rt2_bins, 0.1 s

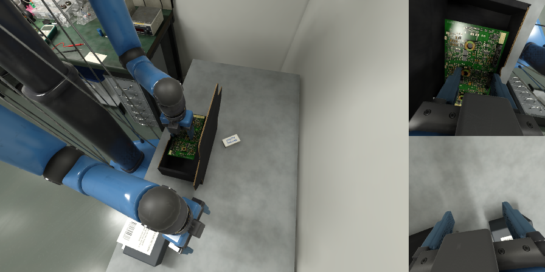R 557 -187 155, 26 0 -97, 1 -100 0, 94. L 363 67 131, 2 2 -100, -97 -24 -2, 58. Base. Camera 606 -190 733, -24 41 -88, 89 45 -4

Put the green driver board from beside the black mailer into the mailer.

0 128 128 128 128 128 128 0 128 127 128 128 128 128 105 128 128 128
